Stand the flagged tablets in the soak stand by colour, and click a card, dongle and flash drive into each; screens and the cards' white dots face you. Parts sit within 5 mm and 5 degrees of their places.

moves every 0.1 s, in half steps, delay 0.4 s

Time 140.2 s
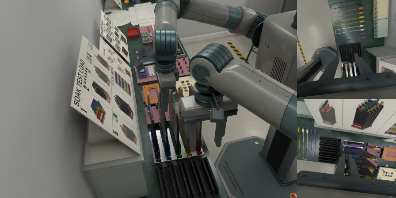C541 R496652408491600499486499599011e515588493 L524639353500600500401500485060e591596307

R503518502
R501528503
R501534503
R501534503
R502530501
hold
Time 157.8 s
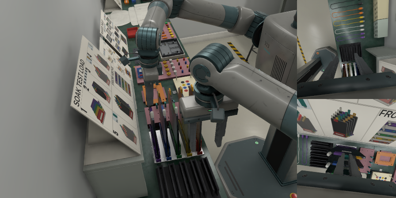C541 R483656422491600498485500599015e511592506 L524638353500600500401500485060e591596307

R501502503
R501492503
R501482503
R502480504
hold
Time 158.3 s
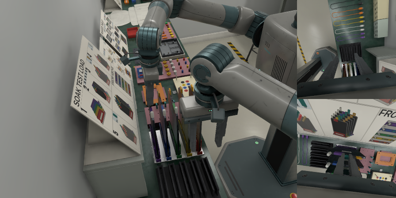C541 R483656423491600498485500599015e511592506 L524639353500600500401500485060e591596307

hold
hold
hold
hold
hold
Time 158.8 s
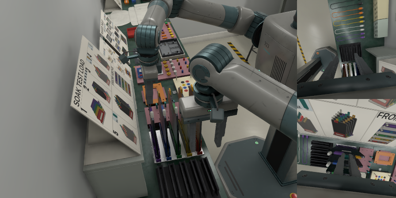C541 R483654423492600499485500599015e512591506 L524639353500600500401500485060e591596307

hold
R502498504
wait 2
R501502503
R501508503
R502516504e498506499
R502520504
R502524504
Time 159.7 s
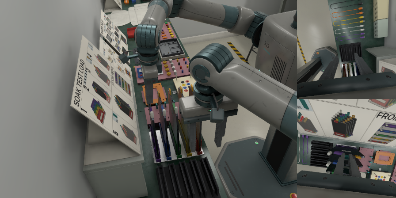C541 R483654423491600499485500599015e512591506 L524639353500600500401500485060e591596307

R503524502
R502522501
hold
hold
R501512503
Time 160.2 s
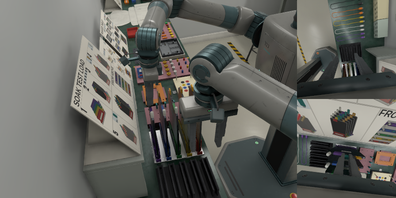C541 R483656423491600499485500599015e511592506 L524639353500600500401500485060e591596307

hold
hold
R501506503
R501500503500500500515
hold
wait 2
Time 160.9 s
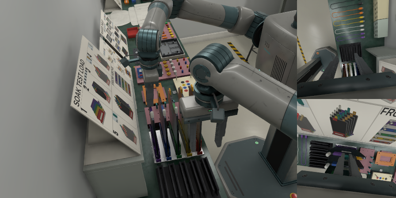C541 R483658423491600499485500599015e511592506 L524639353500600500401500485060e591596307

R505490503
R503472502
R502448504
R504426509
R504418524
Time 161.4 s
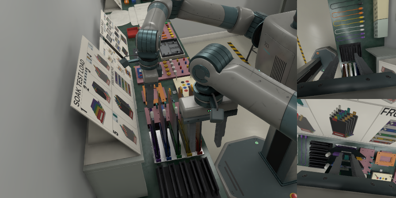C541 R483658423491600499485500599030e511593506 L524639353500600500401500485060e591596307

R504442564e508472550
R504476606e501488595
R501522640e497510633
R502558655e494532648
R503592649e495552643
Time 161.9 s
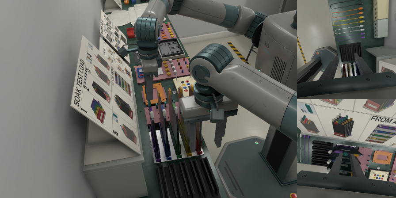C541 R483647424491600499485500599030e513588507 L524639353500600500401500485060e591596307

R506618634e494568629
R510638615e494580610
R511650599e496582592
R512658590
R512660583
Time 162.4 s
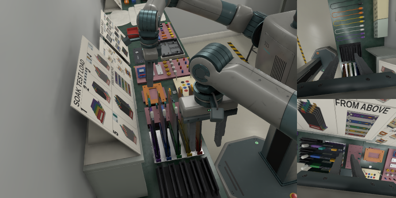C541 R483655451490600498485500599030e513590531 L524639354500600500401500485060e591596307

R511660580
R511654576e505588560
R511628561e506570546
R509594546
R506556528
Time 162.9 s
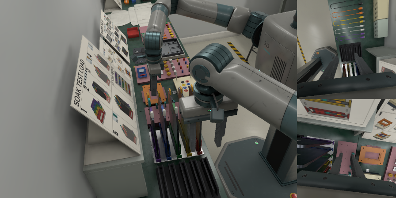C541 R485685470491600499485500599030e513606551 L524639353500600500401500485060e591596307

hold
hold
hold
hold
hold
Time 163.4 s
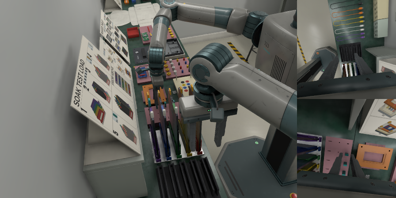C541 R486707480491600499485500599030e514619560 L524639353500600500401500485060e591596307

R502518501
R502536501
R502550501
R502548501
R500532500
R502518501
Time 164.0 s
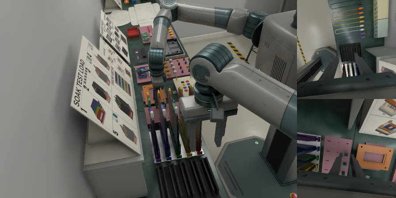C541 R486709480491600499485500599030e514620561 L524639353500600500401500485060e591596307

hold
hold
hold
R502498501500500500470
hold
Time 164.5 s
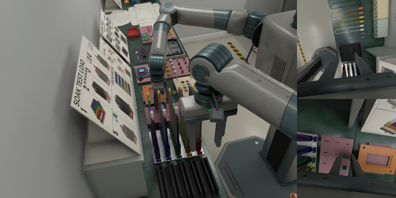C541 R486716480491600499485500599030e513625560 L524639353500600500401500485060e591596307

hold
hold
hold
hold
R502478501
R502454501
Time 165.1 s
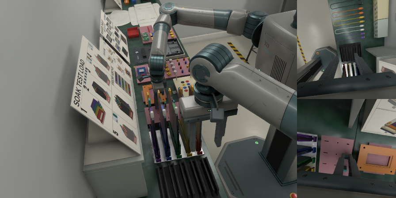C541 R486716480491600499485500599015e513625560 L524639353500600500401500485060e591596307

R502412497500500500500e504452498
R504378486e505430492
R508354465e502418475
R511346445e497416456
R513344428e493416436
R515344417e493414425
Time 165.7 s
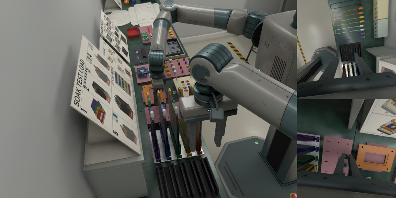C541 R486708480491600499485500599015e513622561 L524639353500600500401500485060e591596307

R518344412e496414417
R517344409e499416412
R519346403e503418402
R520352397e506420393
R521370383e507428379
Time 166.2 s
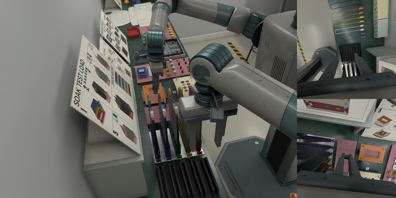C541 R487678468491600499485500599015e513605553 L524639353500600500401500485060e591596307

R523398373e507444369
R524450368e502470366
R523500373e496498375
R518540400e490520404
R512558432e488530436
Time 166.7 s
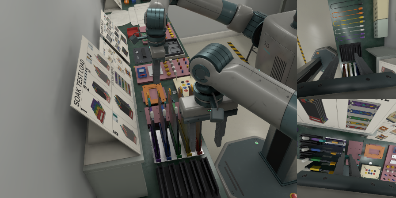C541 R491649447492600499485500599015e514588534 L524639353500600500401500485060e591596307

R507546467
R506526487
hold
hold
R502500501
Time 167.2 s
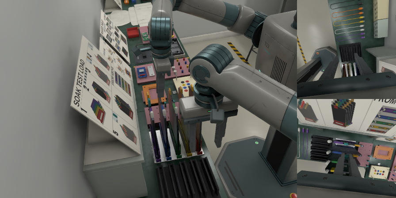C541 R494651426492600500486499599015e513586511 L524639353500600500401500485060e591596307

hold
hold
hold
R501502503
R501506503
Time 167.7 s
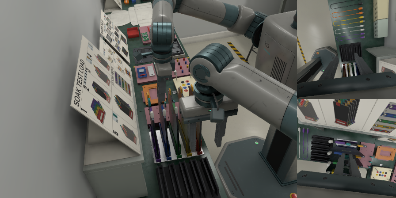C541 R494654424491600499485500599015e513588510 L524639353500600500401500485060e591596307

R501514503
R502520504
R502524504
R502524504
R503522502
hold
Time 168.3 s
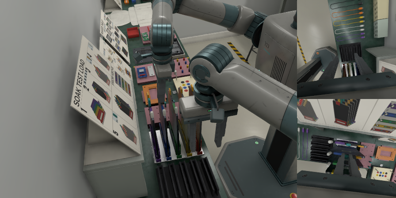C541 R494655424491600499485500599015e513588510 L524639353500600500401500485060e591596307

hold
hold
hold
hold
R501504503
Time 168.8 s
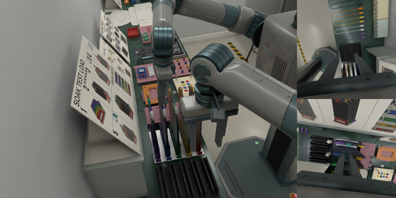C541 R494658424491600499485500599015e512590510 L524639353500600500401500485060e591596307

R501500503501500498515
hold
R503498502
hold
R503490502
R503472502
R502448504
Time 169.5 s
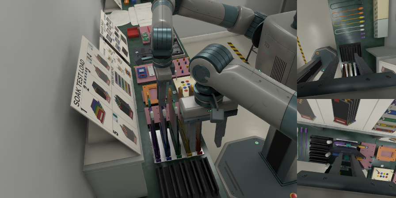C541 R494658424491600499486500599030e512590510 L524639353500600500401500485060e591596307

R502426511
R503418525e517460518
R504440564e511470557
R504476606e505490600
R502522639e498516634
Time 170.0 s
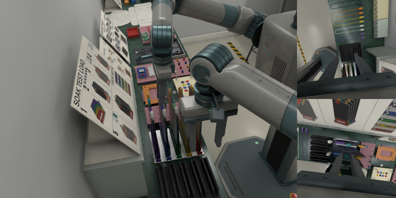C541 R494655424492600499485499599030e512589509 L524639353500600500401500485060e591596307

R502558655e497538647
R504592647e497556640
R506618634e497572628
R508638614e496582611
R510650601e496590597
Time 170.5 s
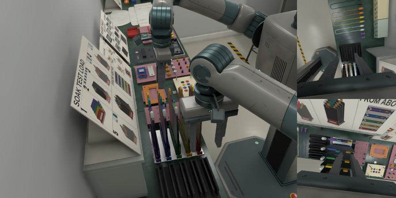C541 R495646438491600499485500599030e515584523 L524639353500600500401500485060e591596307

R512658590e496592581
R512660583e499592573
R512660578e502594568
R511652573e505592563
R511628561e507576549
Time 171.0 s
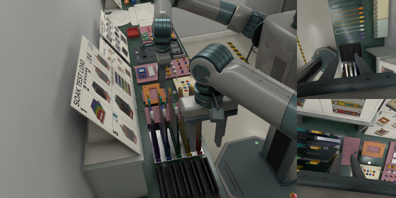C541 R495669463491600499486500599030e514597548 L524639353500600500401500485060e591596307

R508596548e506558535
R506556528e504530519
hold
hold
R501500503
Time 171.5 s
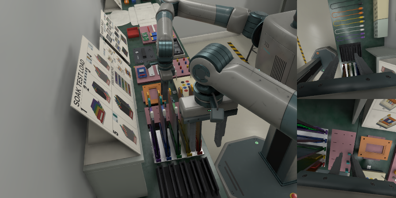C541 R497700479492600499485500599030e515615561 L524639353500600500401500485060e591596307

hold
hold
R502518501
R502536501
R502550501
R500548500
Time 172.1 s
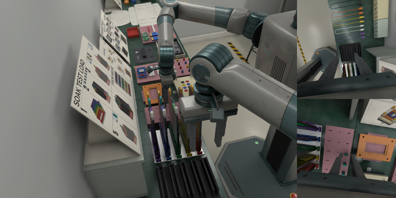C541 R497707482492600499485500599030e516618564 L524639353500600500401500485060e591596307

R502534501
R503518499
hold
hold
hold
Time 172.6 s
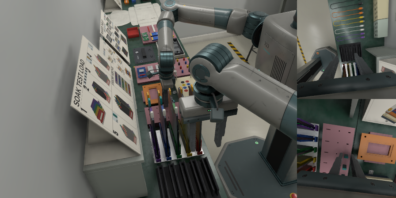C541 R497715482492600499486499599030e515622563 L524639353500600500401500485060e591596307

R502498501499500502470
hold
hold
hold
hold
hold
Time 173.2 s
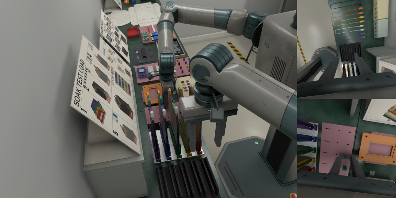C541 R497716482491600499486500599030e514624563 L524639353500600500401500485060e591596307

R501480503
R502456501
R502412497
R504378486e506432494
R508354465e502414475
R511344445e497408453
